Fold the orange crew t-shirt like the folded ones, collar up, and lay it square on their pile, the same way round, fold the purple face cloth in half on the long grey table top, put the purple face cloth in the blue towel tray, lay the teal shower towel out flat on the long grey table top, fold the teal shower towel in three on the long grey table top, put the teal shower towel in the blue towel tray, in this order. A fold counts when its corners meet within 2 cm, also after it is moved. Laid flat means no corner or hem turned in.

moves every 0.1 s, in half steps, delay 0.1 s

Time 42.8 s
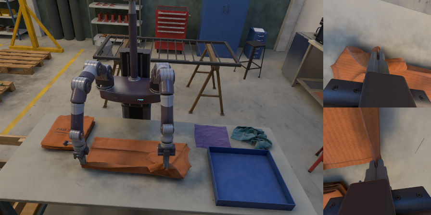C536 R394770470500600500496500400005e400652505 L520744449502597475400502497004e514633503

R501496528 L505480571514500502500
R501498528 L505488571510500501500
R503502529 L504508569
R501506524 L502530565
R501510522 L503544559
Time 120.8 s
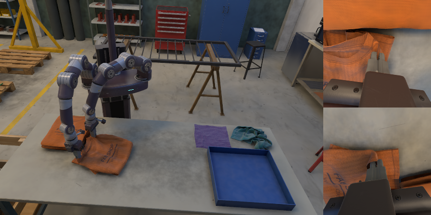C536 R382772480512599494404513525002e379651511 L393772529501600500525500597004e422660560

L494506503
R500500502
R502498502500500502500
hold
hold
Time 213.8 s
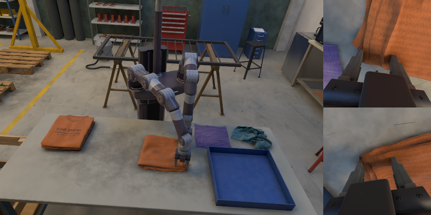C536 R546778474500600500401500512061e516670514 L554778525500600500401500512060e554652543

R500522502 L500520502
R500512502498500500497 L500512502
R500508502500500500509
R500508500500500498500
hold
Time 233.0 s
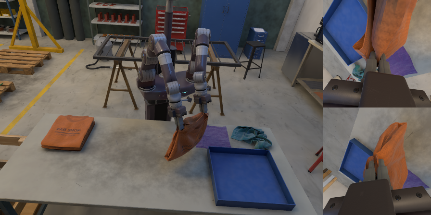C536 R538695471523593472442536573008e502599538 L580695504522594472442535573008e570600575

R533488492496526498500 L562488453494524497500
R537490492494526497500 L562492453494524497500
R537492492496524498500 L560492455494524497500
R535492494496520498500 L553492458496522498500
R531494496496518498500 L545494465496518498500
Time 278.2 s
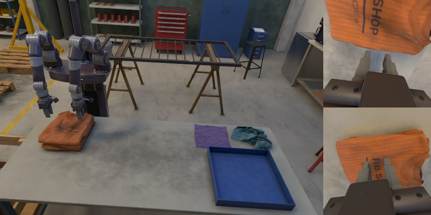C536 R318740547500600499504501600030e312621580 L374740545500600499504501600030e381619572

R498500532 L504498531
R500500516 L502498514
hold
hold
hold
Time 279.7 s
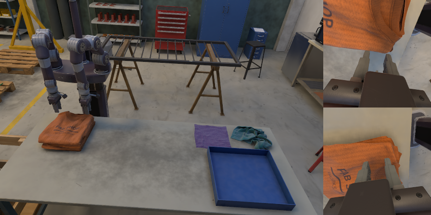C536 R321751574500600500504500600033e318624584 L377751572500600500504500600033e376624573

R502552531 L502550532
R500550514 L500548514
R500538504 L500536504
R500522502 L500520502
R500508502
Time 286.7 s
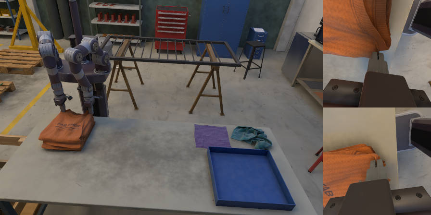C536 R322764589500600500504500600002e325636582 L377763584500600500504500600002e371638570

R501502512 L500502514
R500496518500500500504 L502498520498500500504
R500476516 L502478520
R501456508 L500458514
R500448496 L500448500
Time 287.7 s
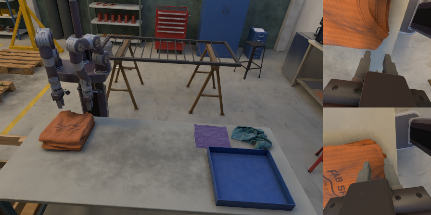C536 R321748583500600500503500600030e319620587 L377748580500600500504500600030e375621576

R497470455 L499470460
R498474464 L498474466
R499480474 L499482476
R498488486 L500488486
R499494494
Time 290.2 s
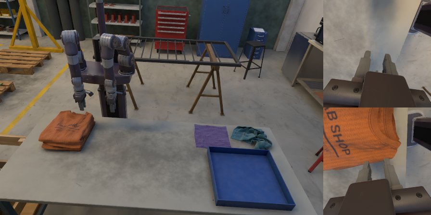C536 R371742571500600500503500600030e364616585 L427741569500600500503500600030e427615577

B499563501
B499566501
B499568501
B499570501
B499572501
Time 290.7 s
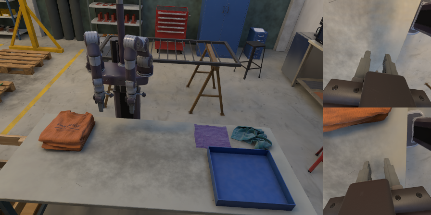C536 R411742569500600500503500600030e407616583 L467741568500600500503500600030e469615575

B499572501
B499573501
B499575501
B499576501
B499575501
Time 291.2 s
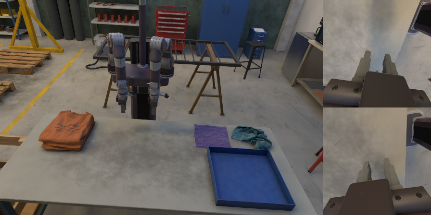C536 R447742568500600500502500600030e439616583 L503741567500600500502500600030e502615575

B499575502
B499575502
B499574501
B499574500
B499573501
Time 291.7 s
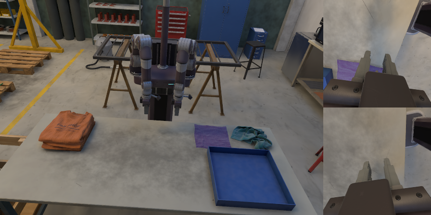C536 R489742567500600500502500600030e480616582 L545741566500600500502500600030e543615574

B499571501
B500569501
B500568501
B499566501
B499564501
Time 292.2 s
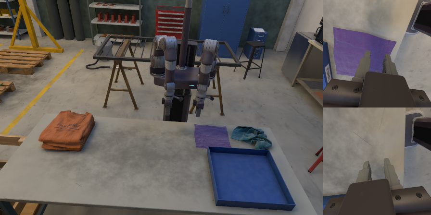C536 R531742566500600501502499600030e526616580 L587742565500600500502500600030e589615573

B499561501
B499558501
B499554501
B499551501
B500548501
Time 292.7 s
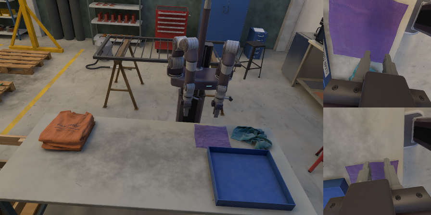C536 R560742566500600500501500600030e552616580 L616741565500600500501500600030e615615573

B500545500
B500541500
B499537500
B499532501
B500528501
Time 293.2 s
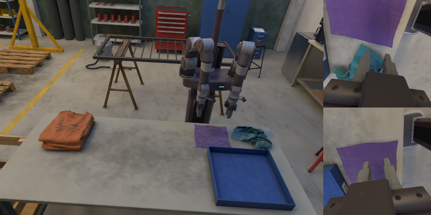C536 R584742566500600500501500600030e579616580 L640742565500600500501500600030e642615573

B500524500
B500520500
B500516500
B500511500
B500506500
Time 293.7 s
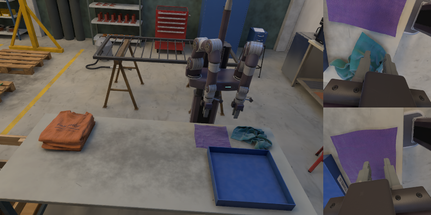C536 R594742565500600500501500600030e589616580 L650742565500600500501500600030e652615573

hold
hold
hold
hold
hold
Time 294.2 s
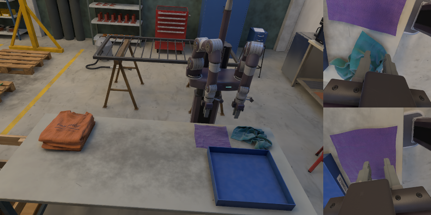C536 R594742565500600500501500600030e590616579 L650741565500600500501500600030e652615573

R499500496 L499500494
R492504485 L494504483
R484510470 L486510466
R477514455500500500503 L480514449500500500503
R473520444 L475520439
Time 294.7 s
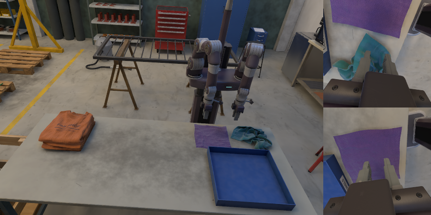C536 R591744559500600501501499600033e587618575 L648744558500600500501500600033e651618569

R472524436498502500500 L472526432
R472528434 L474530430498502500500
R474532436 L478532431
R480538437 L482538433
R483544440 L486544436
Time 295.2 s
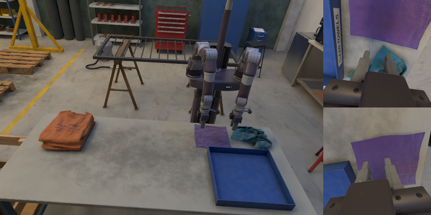C536 R584753541501600501502499600033e581629565 L641753538500600500502500600033e648630561

R487550442 L491552438
R490554446498500502500 L495556445
R495554457 L495556457
R498552468 L498550469
R498538482 L500536482
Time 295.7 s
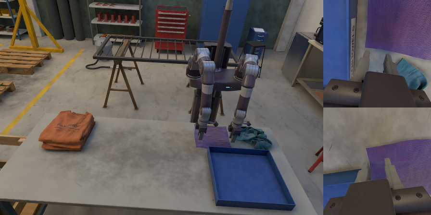C536 R582766529500600501502499600033e580643558 L639766525500600501502499600033e647644554

R501522492 L501522492
R502508498 L500510498
hold
hold
L502498502
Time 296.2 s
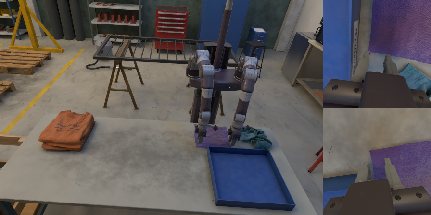C536 R582771527500600500502500600033e580649555 L639771523500600500502500600033e647650552

R500500502
R500502502 L500502502
R500508502 L500508502
R500516504 L500516500
R500524504 L502522500
R499530506 L502530500
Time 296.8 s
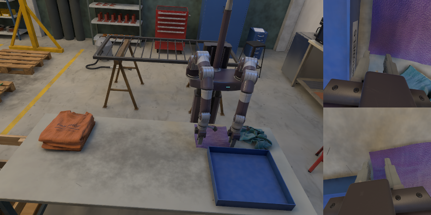C536 R582774527500600500502500600033e580651555 L639774523500600500502500600033e647652552

R499532506 L500532500
R499532506 L500530502
R500528504 L500526502
R500518504 L500518500
R501510504 L500510500
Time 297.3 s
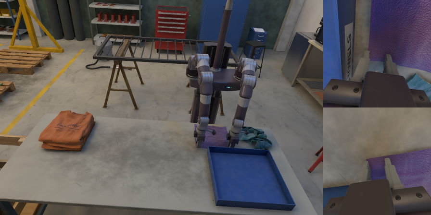C536 R581782528500600500502500600033e580659554 L639782523500600500502500600033e647660551

hold
hold
hold
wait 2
R500500498500500500494 L502506500500500500494
R500500496500500500490 L502506498500500500490
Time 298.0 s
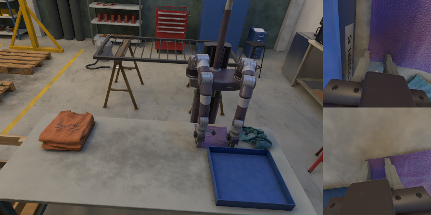C536 R582783528500600500502500600033e580660554 L639782523500600500502500600033e647661551

R501498494 L500506496
R501500494500500500493 L500506496500500500494
R499500494 L500506496
R499500496500500500496 L502506496500500500495
R500500496 L500506496
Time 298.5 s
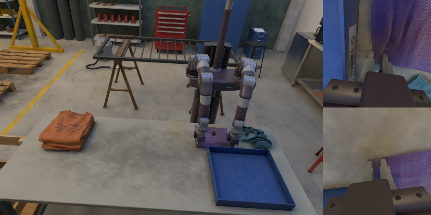C536 R581783527500600500502500600017e580661554 L639782521500600500502500600017e647662551

R501498494500500500494 L500506496500500500494
R501500492500500500494 L501506494500500500494
R501500492500500500495 L501506492
R501498494
hold
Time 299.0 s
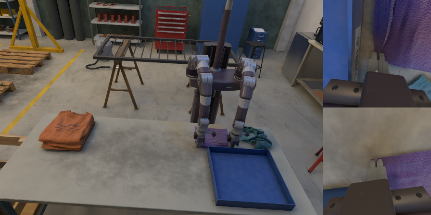C536 R581783525500600500502500600002e580662553 L639782519500600500502500600004e648663550

hold
hold
R500494502 L502500502
R501486506 L501492506
R503474512 L503478512498500500495
R501464522 L502462520
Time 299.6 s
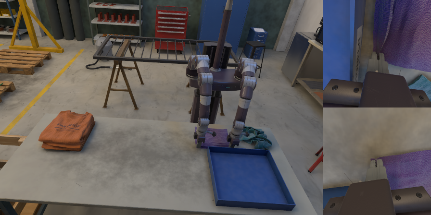C536 R581781525500600500502500600002e580659554 L639781519500600500502500600003e647660551

R502458532 L502454531
R503458541 L503456541
R505458543 L505458545
R505460543 L505458545
R503460545 L505460545
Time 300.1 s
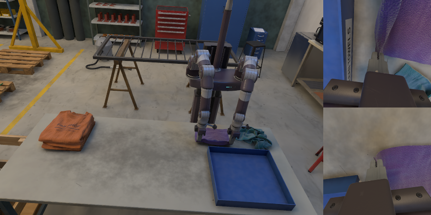C536 R582770534500600500502500600002e581645558 L640770529500600499502501600002e647646554

R502460547 L505460545
R504460547 L505460545
R504462547 L504460547
R503466541 L503464543
R502472534 L504470535
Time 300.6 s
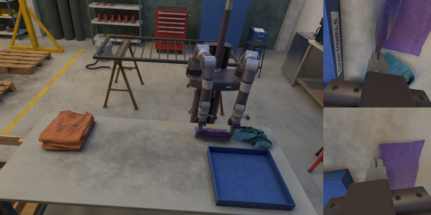C536 R583760546500600500502500600002e581633564 L641759541500600499502501600002e647634560

R501480526 L503480525502500500500
R502486516 L502488516
R501492508 L501494508
hold
R500500502
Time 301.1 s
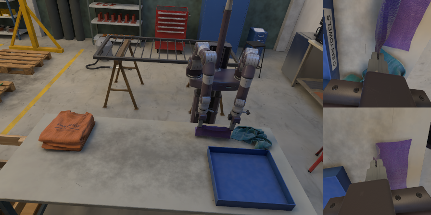C536 R584756550500600500502500600002e582630566 L641755545500600500502500600002e647630562

hold
hold
R501502506 L501502506
R501506510 L503506510
R502514518 L502514518
R503522525 L503522527
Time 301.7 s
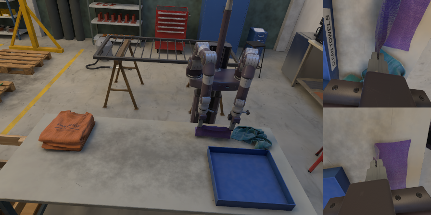C536 R584757552500600500502500600002e582631566 L642756546500600500502500600002e646632562

R505528529 L504528531
R504532533 L506532533
R504534535 L506534535
R504534533 L504534535
R502534531 L504534533
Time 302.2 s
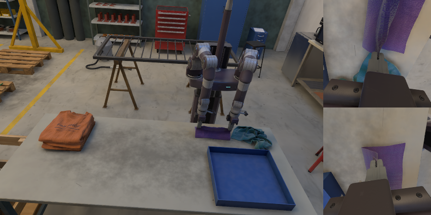C536 R585765559500600500502500600002e584638565 L643764554500600500502500600002e645638560

R502536532 L504536533
R502538532 L504536531
R502536531 L505534529
R503532527 L503532527
R501528522 L501528522
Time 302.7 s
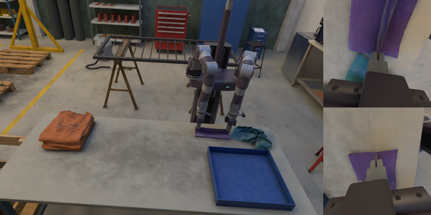C536 R585775567500600500502500600002e586648564 L643774562500600500502500600002e642647559

R500520514 L502520516
R501512510 L501510510
R499506506
hold
hold
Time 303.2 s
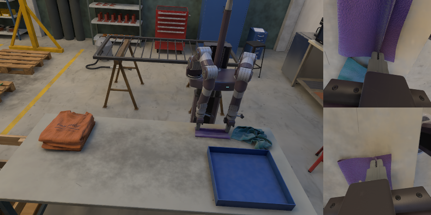C536 R585780570500600500502500600002e587653563 L644779565500600500502500600002e641653559

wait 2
R502500502 L501502504
R502502502500500500514 L501506508500500500515
R499502508 L502506514
R500502514500500500512 L501502522500500500511
R501502524 L502502532
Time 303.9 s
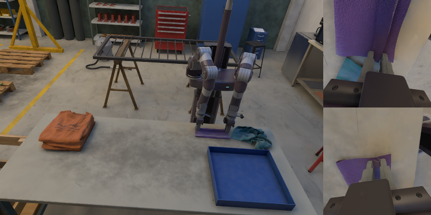C536 R585781571500600500502500600016e587654563 L644780566500600500502500600017e640654560

R502502532 L504502537e486510502
R502500536 L503500539
R501500538 L503500541
R501500538 L503500541
R502498536498500500503 L501496538500500500503
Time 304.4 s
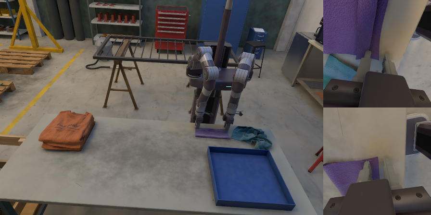C536 R586781580500600500502500600028e590656565 L644781577500600500502500600028e636657562

R502488532 L502488534
R501478524 L501478526
R501470510 L501470512
R500466500502500500504 L500466500500500500504
R499466488 L499466488
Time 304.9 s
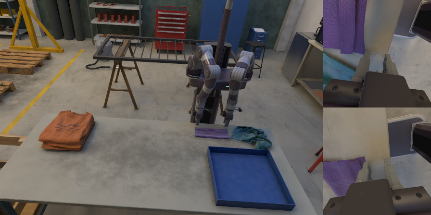C536 R586776585500600499502500600035e591651567 L645776583500600500502500600035e634652565

R500468482 L498470482
R501468478 L499472478
R501470476 L499472478
R501474478e490470513 L498476480
R500478482500500500503 L498480482500500500503
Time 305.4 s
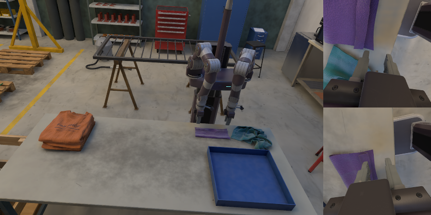C536 R586769580500600500502500600035e589642568 L644769578500600500502500600035e637644564

R499484488 L497484488
R501490494 L499490494
R500496498
R500498500
hold
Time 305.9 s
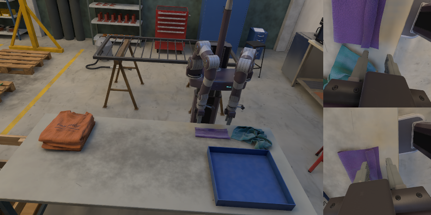C536 R586765577500600500502500600038e588638569 L644765575500600500502500600038e638639564

hold
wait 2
R500500502500498500500 L502498500500504500500
R500500502500496500497 L502500498502508500497
R500502500502492500500 L500502498504514499500
R500502500506486503500 L500502496504520499497
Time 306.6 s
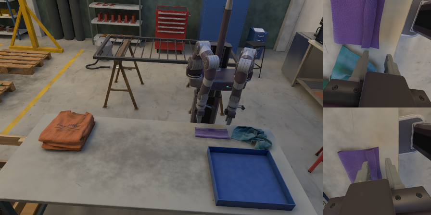C536 R586766577500600501498499600035e588639569 L644766574500600502508498600035e639640564

R500504500508484503500 L502504496506526499500
R500504500508482501497 L503504494508528499500
R500506498510482501500 L503504492510530497500
R499508496514482502500 L501506488513528496500
R499508492520486502500 L502510484519520494500
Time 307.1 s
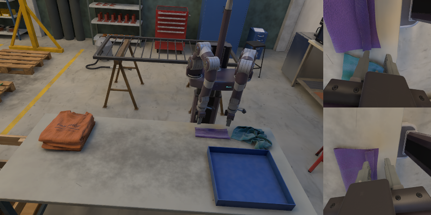C536 R586768576498599510482489598032e588641567 L644767572504599510533489594034e640641562

R501510490526492505500 L500510482523514491497
R501510488528496505500 L498510482528506489497
R502508486529498508500 L496510481528502487500
R504508484531500508500 L496510481528500487500
R504510484532502506500 L496510483528498489500
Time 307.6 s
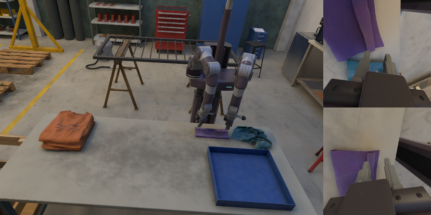C536 R586771572491593536479463590032e589648560 L644770566515593534537463585031e639648556

R503512488526506503500 L498512486525490491500
R503512492522512503500 L497512490523480493500
R503512494518516504500 L495512493519474494500
R502514496514516504500 L495514493513474496500
R502522498510512501500e495532471 L498522498508480497500e511534477
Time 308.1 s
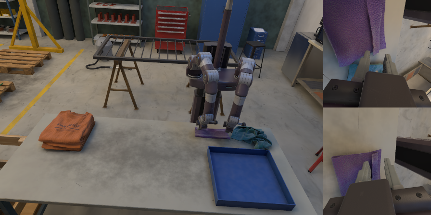C536 R587774569493584554489446583032e588657556 L643773563514584553521445581031e641658553

R502526500 L500526500504488499500
R500524502502504500500 L500524502
R500516504 L500516504
R500504504498500500500
hold
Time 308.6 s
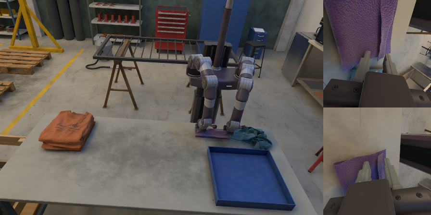C536 R587779569495582557493443582032e587664552 L642778562510582556514443581030e643665550

L501504504
hold
hold
R500498504 L501498504500500500503
R501494506 L501494508
R501494526 L503496529
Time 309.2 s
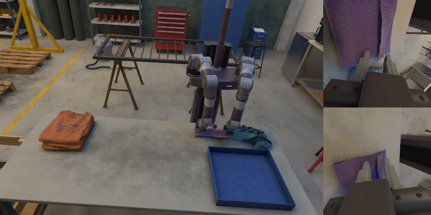C536 R587779569495582557493443582032e587664552 L642778563510582556514443581033e643665550

R502496547 L504496551
R501498555 L503496559
R501500555 L503498557
R502500553 L503498555
R500496550 L504496553
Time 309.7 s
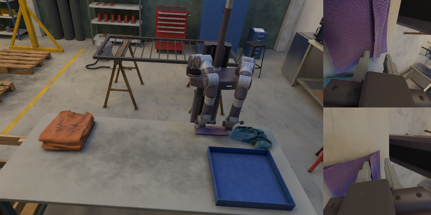C536 R587779583495582557493443582032e589662554 L643778577510582556515443581033e640662552

R500484536 L503484539
R500472520 L503472525
R501472510 L503472512
R500480504 L501480506
R500488502 L500488502
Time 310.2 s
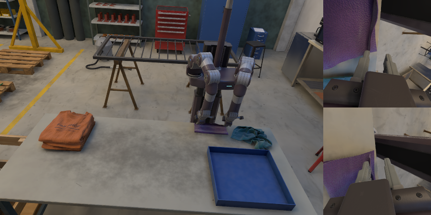C536 R587774588495582557493443582032e590657555 L644773583510582556514443581033e638657553

hold
hold
hold
hold
hold
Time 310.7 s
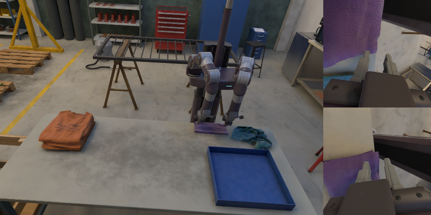C536 R587773588495582557493443582032e590656555 L644772583510582556514443581033e638656553

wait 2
B498500500
L502498502 B491500500
B478499499
B464498498
B452498498
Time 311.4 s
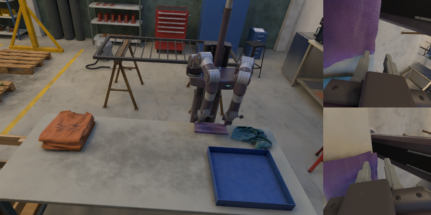C536 R587773593495582558493442581032e589656564 L644772588510582557515442580033e638655561

B444498498
B439498498
B439498498
B443498498
B449498498
